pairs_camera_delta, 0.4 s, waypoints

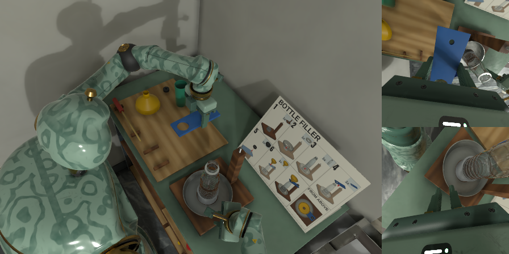R 91 305 933, -28 22 93, 11 -96 26, 20. L 26 -31 950, -4 59 80, 55 69 -48, 57. Base. Camera 1845, 2 -59 -80

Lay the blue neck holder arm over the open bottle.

R: position x=+0 y=+0 z=+0 rotation rx=+0.0 ry=+0.0 rz=+0.0 | L: position x=+69 y=+80 z=-42 rotation rx=-0.1 ry=+0.7 rz=-0.1 grip=-10
